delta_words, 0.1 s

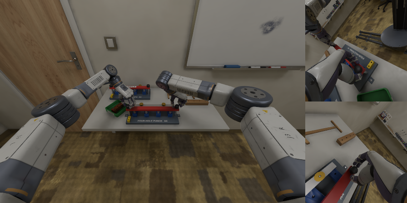R 156 432 511, 0 100 0, 97 0 25, 33, tips 14 23 125, 24 70 126, 6 71 126, -10 42 57, -22 41 52. L -159 433 510, 1 100 0, -90 1 43, 31, tips 15 -23 124, 24 -70 125, 6 -70 125, -10 -42 57, -22 -41 52. Base. Head 0 38. Camera 529, 0 62 79, 100 0 0

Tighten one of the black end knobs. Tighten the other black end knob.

R right 1 up 1 ccw 13 open 2t500499500i500501500m500501499r500499506l500499503 L left 1 up 1 away 1 ccw 13 tipleft 1 open 3t500501500i500499500m501498500r500502507l500501504 B500500500
